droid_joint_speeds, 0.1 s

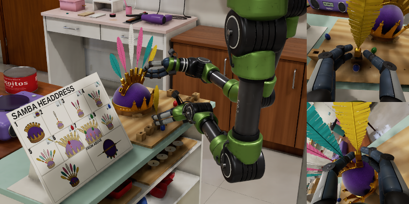R joints 35 9 89 100 -69 52, 658 -393 149, 94 14 -31, -13 -70 -70, 12, tips 0 -14 145, 12 15 147, -12 15 147. L joints -51 -4 101 -3 -25 110, 498 -153 62, 91 -11 -41, -12 -99 1, 24, tips 0 21 146, 12 -20 146, -12 -20 146. Torso joints 544. Base. Camera -159 1366 816, 38 -84 -39, -91 -41 0

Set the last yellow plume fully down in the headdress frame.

[-0.03, -0.03, -0.01, 0.01, 0.03, -0.05, 1.00, 0.000, 0.000, 0.000, 0.000, 0.000, 0.000, 0.000, 0.000, 0.000, 0.00, 0.00, 0.00, 0.00, 0.00, 0.00, 0.81, 0.000, 0.000, 0.000, 0.000, 0.000, 0.000, 0.000, 0.000, 0.000, 0.000, 0.000, 0.000, 0.00]
